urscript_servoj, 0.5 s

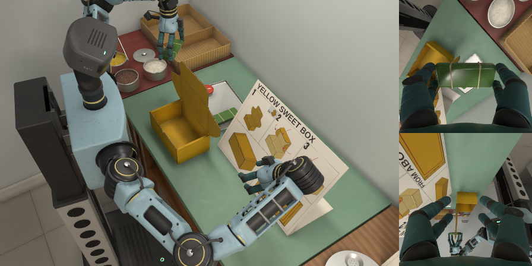R joints 73 70 -48 88 -54 111 16, 421 -311 213, -18 62 -76, -96 -28 0, 50, tips 19 -33 131, 19 33 131, -19 33 131, -19 -33 131. L joints 154 62 -119 113 -53 105 101, 359 261 279, 2 0 -100, 62 78 1, 106, tips 19 61 132, 19 -62 132, -19 -62 132, -19 61 132. Torso joints 641. Base. Camera 79 -800 1065, 22 61 -76, 94 -34 0
servoj([1.2706, 1.2195, -0.8328, 1.5282, -0.9433, 1.9328, 0.2715]) # right
rq_move(142) # right
set_thumb([0.019, -0.033, 0.131]) # right
set_index([0.019, 0.033, 0.131]) # right
set_middle([-0.019, 0.033, 0.131]) # right
set_ring([-0.019, -0.033, 0.131]) # right
servoj([2.6881, 1.0746, -2.0722, 1.9802, -0.9336, 1.8361, 1.7633]) # left
rq_move(13) # left
set_thumb([0.019, 0.061, 0.132]) # left
set_index([0.019, -0.062, 0.132]) # left
set_middle([-0.019, -0.062, 0.132]) # left
set_ring([-0.019, 0.061, 0.132]) # left
set_torso([0.641])
set_base([0.000, 0.000, 0.0000])

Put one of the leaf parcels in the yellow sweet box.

servoj([1.2731, 1.2167, -0.8330, 1.5253, -0.9456, 1.9346, 0.2724]) # right
rq_move(141) # right
set_thumb([0.019, -0.033, 0.130]) # right
servoj([2.6385, 0.9408, -1.9354, 2.3024, -0.7843, 1.5922, 2.5027]) # left
rq_move(47) # left
set_thumb([0.019, 0.047, 0.134]) # left
set_index([0.019, -0.039, 0.135]) # left
set_middle([-0.019, -0.039, 0.135]) # left
set_ring([-0.019, 0.039, 0.135]) # left
